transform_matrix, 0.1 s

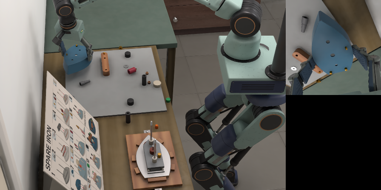R 670 -91 866, -6 -24 -97, 96 -27 1, 100. Base. Camera 420 1418 1988, -1 -75 -66, -100 1 1
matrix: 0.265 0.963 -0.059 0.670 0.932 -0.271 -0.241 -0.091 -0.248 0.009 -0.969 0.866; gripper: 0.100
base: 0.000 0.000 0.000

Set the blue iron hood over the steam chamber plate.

matrix: 0.432 0.900 -0.060 0.651 0.878 -0.435 -0.200 -0.059 -0.206 0.034 -0.978 0.877; gripper: 0.089
